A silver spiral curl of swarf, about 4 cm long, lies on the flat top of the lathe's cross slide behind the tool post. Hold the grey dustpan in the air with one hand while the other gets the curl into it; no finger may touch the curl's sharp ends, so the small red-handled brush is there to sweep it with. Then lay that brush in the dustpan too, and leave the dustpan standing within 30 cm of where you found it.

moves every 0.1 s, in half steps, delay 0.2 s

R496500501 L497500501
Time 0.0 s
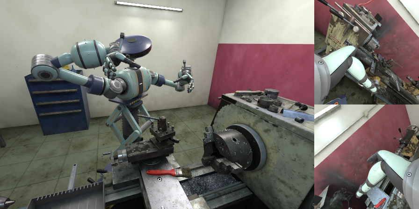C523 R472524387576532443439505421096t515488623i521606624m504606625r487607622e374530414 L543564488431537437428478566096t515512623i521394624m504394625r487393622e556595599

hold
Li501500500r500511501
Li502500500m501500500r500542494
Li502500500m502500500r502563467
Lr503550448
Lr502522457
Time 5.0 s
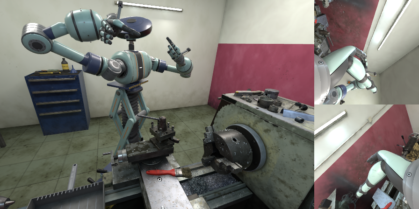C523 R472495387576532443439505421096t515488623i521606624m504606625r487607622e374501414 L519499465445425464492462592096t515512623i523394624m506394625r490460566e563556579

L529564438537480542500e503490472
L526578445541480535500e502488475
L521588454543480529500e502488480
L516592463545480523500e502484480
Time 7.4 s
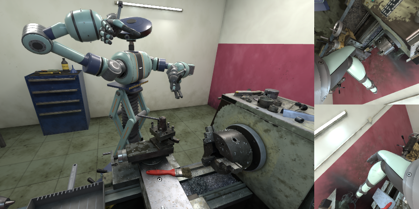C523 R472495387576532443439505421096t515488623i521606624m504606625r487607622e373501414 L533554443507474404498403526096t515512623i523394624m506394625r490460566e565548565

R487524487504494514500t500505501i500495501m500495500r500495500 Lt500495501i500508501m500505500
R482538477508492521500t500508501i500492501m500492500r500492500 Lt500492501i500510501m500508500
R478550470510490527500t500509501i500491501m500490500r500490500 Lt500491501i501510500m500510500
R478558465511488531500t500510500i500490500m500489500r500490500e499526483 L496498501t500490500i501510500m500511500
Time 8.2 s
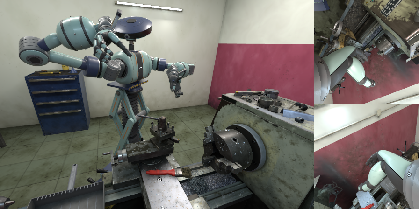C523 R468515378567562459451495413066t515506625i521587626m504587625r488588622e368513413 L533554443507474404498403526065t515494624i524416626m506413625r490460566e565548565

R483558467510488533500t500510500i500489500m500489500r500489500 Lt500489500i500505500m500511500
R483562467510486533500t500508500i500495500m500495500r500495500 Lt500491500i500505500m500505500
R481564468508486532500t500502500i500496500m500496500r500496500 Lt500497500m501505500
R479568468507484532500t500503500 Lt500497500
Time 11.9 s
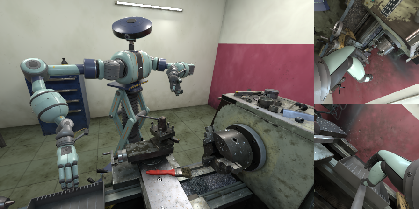C523 R428625348514593467549464420035t515522624i521572626m504572625r488573622e355537423 L533554443507474404498403526035t515478624i524428625m507428625r490460566e565548565

R501538503
R497534501
R494528504
R496522507
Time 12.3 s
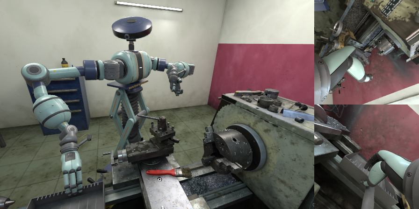C523 R429633348514593466549464420035t515522624i521572626m504572625r488573622e357542420 L533554443507474404498403526035t515478624i524428625m507428625r490460566e565548565

R497512503
hold
hold
Rt500501500i500497500m500498500r500498500
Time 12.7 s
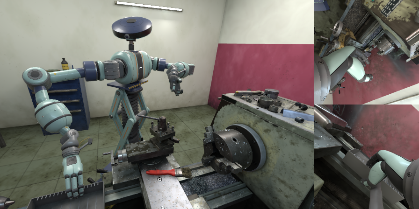C523 R429637349514593466549464420035t515522624i521572626m504572625r488573622e357545419 L533554443507474404498403526035t515478624i524428625m507428625r490460566e565548565

Rt500505500i500494500m500495500r500495500
Ri500494500m500495500r500495500
Rt500504500i500494500m500495500r500495500
Rt500504500i500494500m500495500r500495500
Ri500494500m500495500r500495500
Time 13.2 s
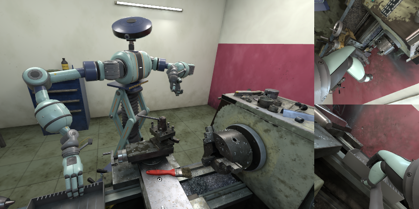C523 R429637349514593466549464420026t515526624i521566626m504567625r488568622e357545419 L533554443507474404498403526035t515478624i524428625m507428625r490460566e565548565

Rt500504500i500494500m500495500r500495500
Rt500504500i500494500m500495500r500495500
Rt500504500i500493500m500495500r500495500
Rt500504500i500493500m500495500r500495500
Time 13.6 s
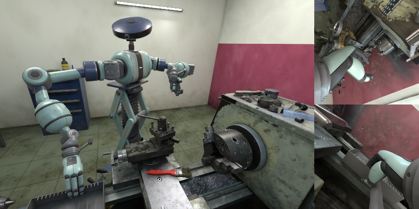C523 R429637349514593466549464420015t515530624i521559626m504561625r488562622e357545419 L533554443507474404498403526035t515478624i524428625m507428625r490460566e565548565

Rt500504500i500498499m500495500r500495500
Rt499504500m500495500r500495500
Rt499500500i500500499r500494500
Rt501515494i499487496m500496497r500492500
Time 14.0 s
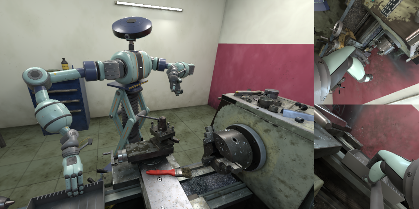C523 R429637349514593466549464420005t516534624i521553626m504555626r488556622e357545419 L533554443507474404498403526035t515478624i524428625m507428625r490460566e565548565

Rt504531485i498478491m500493495
Rt506540476i497472485m501490493
Rm501492495
R497498501i497472485r502492496
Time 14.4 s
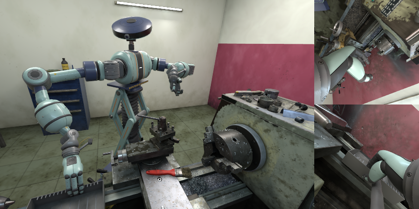C523 R429637349514593467548464420000t516538623i521552625m504550623r487548622e357544419 L533554443507474404498403526035t515478624i524428625m507428625r490460566e565548565

Rt505538478m500491496
hold
hold
R496480499
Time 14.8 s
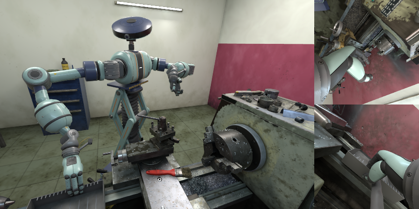C523 R429637349514593467549465420000t516538623i521551626m506550623r488547622e357544419 L533554443507474404498403526035t515478624i524428625m507428625r490460566e565548565

R494460498
R497440497496498499500
R505428497494498498500
R532428493
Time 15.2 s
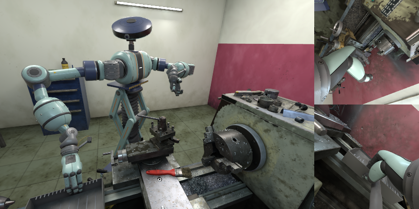C523 R429632348514593467549465420000t516538623i521551625m506549624r488547622e356539421 L533554443507474404498403526035t515478624i524428625m507428625r490460566e565548565

R559434492498500499500
R575434491
R573428490
R556410491
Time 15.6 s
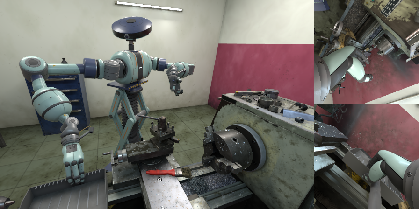C523 R438617347514593467549464421000t516538623i521550625m506549624r488546622e360529416 L533554443507474404498403526035t515478624i524428625m507428625r490460566e565548565

R538396493494500498500
R527390494
R527392496494500498500
R539398502494502498500
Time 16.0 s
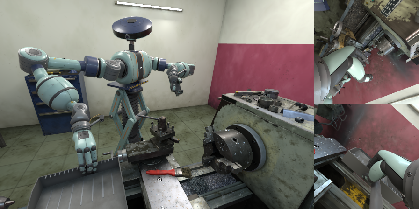C523 R450598345514593466549464421000t516538623i521551625m506549624r488546622e363518415 L533554443507474404498403526035t515478624i524428625m507428625r490460566e565548565

R553404511494504498500
R567414522496504499500
R572420530496506499500
R573426534496508499500e551534433
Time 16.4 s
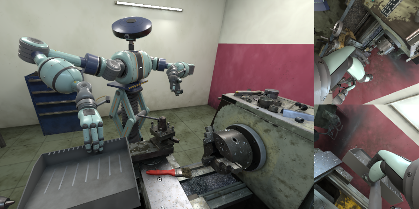C523 R460577346514592464547462420000t516538623i521551625m506549624r488546622e367511415 L533554443507474404498403526035t515478624i524428625m507428625r490460566e565548565

R574430537497506501500e562552421
R579436541497506501500
R583446542498506499500
R579458541
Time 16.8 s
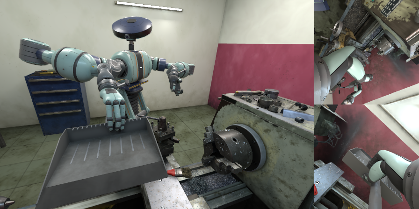C523 R477562354511592463543462418000t516538623i521550625m506549624r488546622e377517403 L533554443507474404498403526035t515478624i524428625m507428625r490460566e565548565

R572470538496504499500
R572480538496504499500e654644428
R580486545498502499500e675630448
R591490551498502499500e679600468
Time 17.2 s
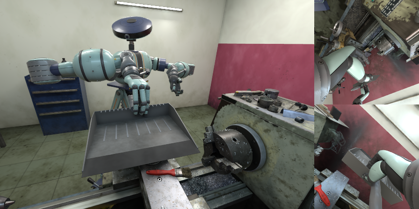C523 R495554362510592463540462416000t516538623i521551625m506549624r488546622e399539387 L534554443507474404498403526035t515478624i524428625m507428625r490460566e565548565

R596496554t503538478m499493495e673572487
R595500558e663552505
R592504560498502499500e645536514
R581502556e615496515
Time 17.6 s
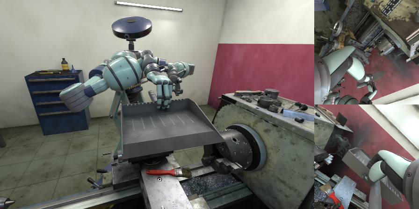C523 R515553373510592463539462416000t516538623i521550625m505549623r488546622e432555384 L533554443507474404498403526035t515478624i524428625m507428625r490460566e565548565

R560504553498504499500e580454507
R545504548499506497500e559430505
R539506548499506497500e556424510 Le501500504
R538506552499508497500e560418515 Le501500504
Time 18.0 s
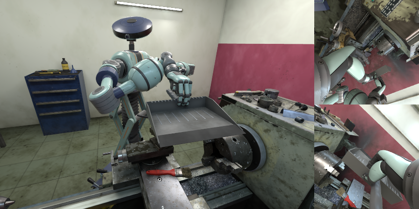C523 R532555385509592462536462415000t516538623i521550625m505549623r488547622e449546385 L534554443507474404498403526035t515478624i524428625m507428625r490460566e565548565

R534508555500510500500e567414526
R531510554500510500500e569428533
R522506547498508499500e561448533
R514500534498506499500e549462529
